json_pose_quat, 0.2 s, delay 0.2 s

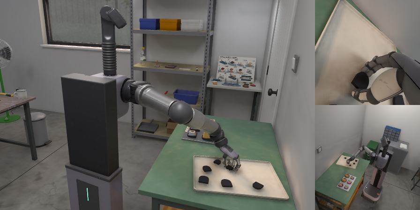R 171 -591 839, 0 -1 -100, -20 -98 0, 34, tips 12 15 105, 20 62 105, 6 62 105, -8 34 55. Base. Camera -926 -713 1505, 86 40 -33, 43 -90 2
{"arm": {"position": [0.171, -0.591, 0.839], "rotation": [0.003, 0.995, -0.098, 0.001], "gripper": 0.034, "thumb": [0.012, 0.015, 0.105], "index": [0.020, 0.062, 0.105], "middle": [0.006, 0.062, 0.105], "ring": [-0.008, 0.034, 0.055]}, "base": [0.000, 0.000, 0.000]}

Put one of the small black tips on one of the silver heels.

{"arm": {"position": [0.171, -0.590, 0.837], "gripper": 0.013, "thumb": [0.013, 0.018, 0.105], "index": [0.020, 0.054, 0.106], "middle": [0.006, 0.055, 0.105]}}
